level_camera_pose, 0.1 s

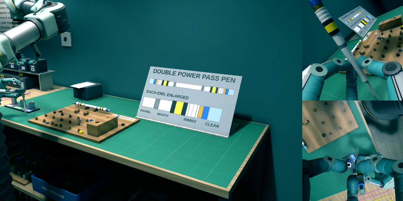R -519 205 1180, 0 100 1, -100 0 -1, 18, tips 0 -17 133, 15 9 133, -15 8 132. L -569 320 1223, 100 2 2, 2 -1 -100, 5, tips 0 16 147, 6 -5 144, -6 -5 143. Base. Camera 446, 0 29 96, 100 0 0
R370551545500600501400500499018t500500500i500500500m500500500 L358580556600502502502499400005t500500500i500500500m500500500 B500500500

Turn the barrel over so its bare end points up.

R377559539500600500403500477018i500499500 L358574556600502501502480402000t502478487i487513489m508513492
